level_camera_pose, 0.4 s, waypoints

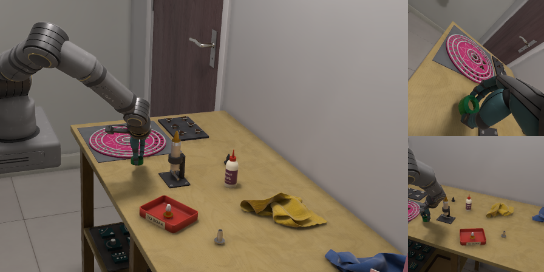R -144 766 1587, 0 100 0, 8 0 100, 32, tips 13 16 104, 21 61 106, 5 60 105. Base. Camera 1618, 3 39 92, 100 -7 0
R464692647500600500508500600032t500500500i500500500m500500500 B500500500

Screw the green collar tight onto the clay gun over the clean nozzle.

R470668645500600500479500598017t502511498i499493498m500495499
